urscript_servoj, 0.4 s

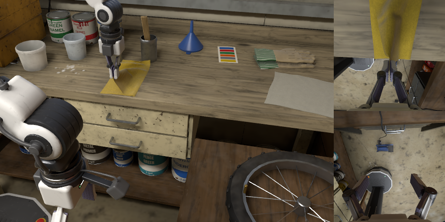R joints 125 0 68 0 -57 0, 679 -248 119, 0 0 -100, 0 -100 0, 96. L joints 139 18 106 -25 -36 98, 526 351 77, -2 0 -100, 100 0 -2, 2. Torso joints 658. Camera 910 -545 619, -17 79 -59, 98 21 0
servoj([2.1856, -0.0007, 1.1803, -0.0020, -1.0029, 0.0026]) # right
rq_move(0) # right
servoj([2.4253, 0.3218, 1.8432, -0.4353, -0.6198, 1.7188]) # left
rq_move(250) # left
set_torso([0.658])

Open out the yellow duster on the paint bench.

servoj([2.1846, -0.0008, 1.1786, -0.0017, -1.0037, 0.0025]) # right
servoj([2.3543, 0.2549, 1.5749, -0.2625, -0.7712, 1.5736]) # left
rq_move(254) # left
